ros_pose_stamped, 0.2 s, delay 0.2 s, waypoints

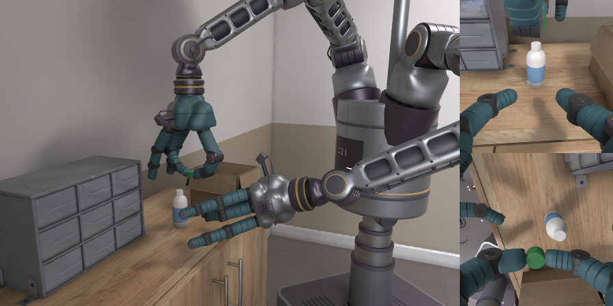R 786 96 162, 0 0 -100, 53 -85 0, 22, tips 0 -28 207, 37 125 232, 0 23 210, -37 124 232. L 729 159 81, 63 -71 -31, -75 -66 0, 60, tips 0 45 232, 37 -161 210, 0 -43 234, -37 -165 206. Camera 1031 1056 442, -35 -91 -21, -94 35 0
right_pose: {position: {x: 0.7856, y: 0.0963, z: 0.1619}, orientation: {x: 0.961, y: 0.278, z: -0.002, w: 0.001}}
right_gripper: {position: 0.0221}
right_thumb: {thumb_x: 0.0000, thumb_y: -0.0277, thumb_z: 0.2074}
right_index: {index_x: 0.0368, index_y: 0.1253, index_z: 0.2318}
right_middle: {middle_x: 0.0000, middle_y: 0.0227, middle_z: 0.2101}
right_ring: {ring_x: -0.0368, ring_y: 0.1244, ring_z: 0.2320}
left_pose: {position: {x: 0.7291, y: 0.1595, z: 0.0808}, orientation: {x: 0.738, y: -0.332, z: 0.536, w: 0.241}}
left_gripper: {position: 0.0598}
left_thumb: {thumb_x: 0.0000, thumb_y: 0.0455, thumb_z: 0.2318}
left_index: {index_x: 0.0368, index_y: -0.1608, index_z: 0.2097}
left_middle: {middle_x: 0.0000, middle_y: -0.0427, middle_z: 0.2344}
left_ring: {ring_x: -0.0368, ring_y: -0.1645, ring_z: 0.2062}

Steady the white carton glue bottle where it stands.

right_pose: {position: {x: 0.7983, y: 0.0722, z: 0.1535}, orientation: {x: 0.911, y: 0.412, z: -0.004, w: 0.000}}
right_gripper: {position: 0.0073}
right_thumb: {thumb_x: 0.0000, thumb_y: -0.0246, thumb_z: 0.2063}
right_index: {index_x: 0.0369, index_y: 0.1249, index_z: 0.2320}
right_middle: {middle_x: 0.0000, middle_y: 0.0158, middle_z: 0.2070}
right_ring: {ring_x: -0.0369, ring_y: 0.1240, ring_z: 0.2322}
left_pose: {position: {x: 0.7604, y: 0.1257, z: 0.0766}, orientation: {x: 0.737, y: -0.336, z: 0.535, w: 0.241}}
left_gripper: {position: 0.0605}
left_thumb: {thumb_x: 0.0000, thumb_y: 0.0463, thumb_z: 0.2315}
left_index: {index_x: 0.0369, index_y: -0.1645, index_z: 0.2058}
left_middle: {middle_x: 0.0000, middle_y: -0.0431, middle_z: 0.2345}
left_ring: {ring_x: -0.0369, ring_y: -0.1648, ring_z: 0.2067}
